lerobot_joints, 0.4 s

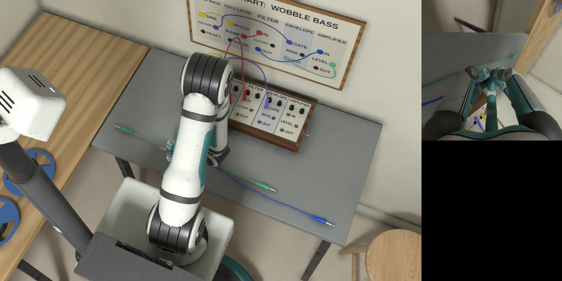R joints -6 41 140 -72 -44 34, 384 203 887, 13 68 -72, 68 47 56, 4, tips 0 -13 147, 6 -4 144, 6 7 145, -5 6 144, -16 2 148. Torso joints 767. Base. Camera -238 -257 2347, 43 22 -88, 41 -91 -3
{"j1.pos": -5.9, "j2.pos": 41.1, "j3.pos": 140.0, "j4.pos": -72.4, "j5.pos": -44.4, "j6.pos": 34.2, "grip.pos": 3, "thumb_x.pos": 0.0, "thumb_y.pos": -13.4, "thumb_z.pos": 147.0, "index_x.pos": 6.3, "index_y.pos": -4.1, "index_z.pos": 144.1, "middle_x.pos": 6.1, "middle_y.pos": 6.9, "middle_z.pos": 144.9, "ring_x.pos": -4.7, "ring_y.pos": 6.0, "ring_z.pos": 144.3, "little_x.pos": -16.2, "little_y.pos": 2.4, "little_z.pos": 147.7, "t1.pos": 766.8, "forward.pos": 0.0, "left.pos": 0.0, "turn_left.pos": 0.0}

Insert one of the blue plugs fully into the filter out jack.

{"j1.pos": -7.4, "j2.pos": 34.3, "j3.pos": 141.5, "j4.pos": -74.3, "j5.pos": -38.6, "j6.pos": 33.3, "grip.pos": 0, "thumb_x.pos": 0.0, "thumb_y.pos": -0.4, "thumb_z.pos": 139.0, "index_x.pos": -3.9, "index_y.pos": 1.8, "index_z.pos": 136.9, "middle_x.pos": -2.9, "middle_y.pos": -3.2, "middle_z.pos": 136.5, "ring_x.pos": 3.2, "ring_y.pos": -4.1, "ring_z.pos": 136.3, "little_x.pos": 5.8, "little_y.pos": 0.4, "little_z.pos": 135.7, "t1.pos": 766.9, "forward.pos": 0.1, "left.pos": 0.0, "turn_left.pos": 0.0}
